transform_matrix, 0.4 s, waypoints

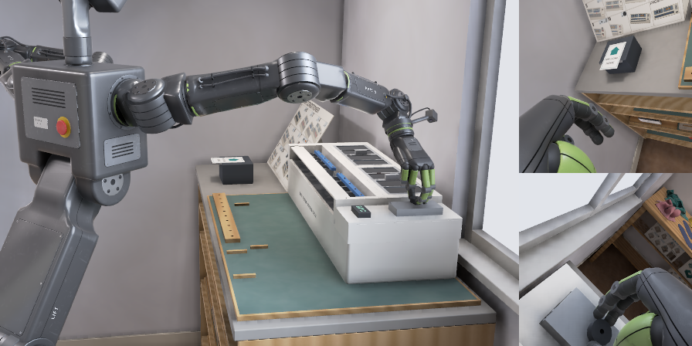R 420 -680 199, -1 0 -100, -54 -84 0, 24, tips 17 27 124, 24 65 125, 7 66 125, -10 43 56, -22 42 51. L 410 249 249, 1 1 -100, -100 1 -1, 47, tips 15 -16 125, 24 -78 126, 6 -78 126, -10 -40 66, -21 -39 59. Base. Camera -948 -1238 639, 78 57 -26, 59 -80 1
right matrix: 0.842 -0.539 -0.006 0.420 -0.539 -0.842 0.001 -0.680 -0.006 0.002 -1.000 0.199; gripper: 0.024; thumb: 0.017 0.027 0.124; index: 0.024 0.065 0.125; middle: 0.007 0.066 0.125; ring: -0.010 0.043 0.056; little: -0.022 0.042 0.051
left matrix: -0.008 -1.000 0.006 0.410 -1.000 0.008 0.005 0.249 -0.005 -0.006 -1.000 0.249; gripper: 0.047; thumb: 0.015 -0.016 0.125; index: 0.024 -0.078 0.126; middle: 0.006 -0.078 0.126; ring: -0.010 -0.040 0.066; little: -0.021 -0.039 0.059
base: 0.000 0.000 0.000

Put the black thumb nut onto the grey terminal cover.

right matrix: 0.983 0.185 -0.003 0.417 0.185 -0.983 0.004 -0.680 -0.002 -0.004 -1.000 0.199; gripper: 0.035; thumb: 0.015 0.022 0.124; index: 0.024 0.070 0.125; middle: 0.006 0.071 0.125; ring: -0.010 0.041 0.060; little: -0.022 0.040 0.055
left matrix: -0.008 -1.000 0.008 0.409 -1.000 0.008 0.004 0.249 -0.004 -0.008 -1.000 0.249; thumb: 0.015 -0.015 0.125; index: 0.024 -0.079 0.126; middle: 0.006 -0.079 0.126; ring: -0.010 -0.041 0.066
